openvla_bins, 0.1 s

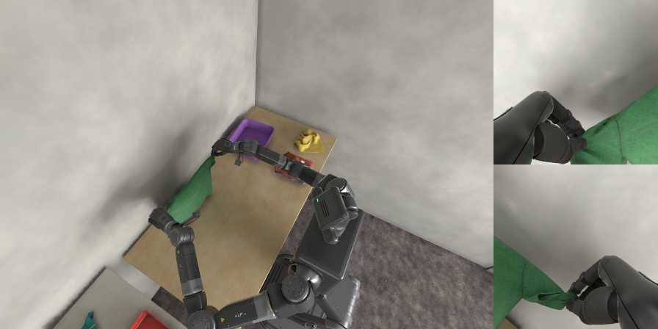R -173 -56 1379, -53 37 77, -79 -54 -28, 0, tips 15 43 124, 21 56 126, 3 44 124, -13 47 121, -28 49 109. L -384 228 1140, -42 22 88, 64 76 11, 0, tips 15 -39 125, 20 -52 126, 6 -50 127, -12 -47 121, -28 -49 109. Base. Camera 1383, 0 -60 -80

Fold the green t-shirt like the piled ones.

136 136 131 127 129 127 0 128 128 128 128 128 128 128 128 128 128 128 128 128 128 128 136 136 131 128 128 127 0 128 128 128 128 128 128 128 128 128 128 128 128 128 128 128 128 128 128
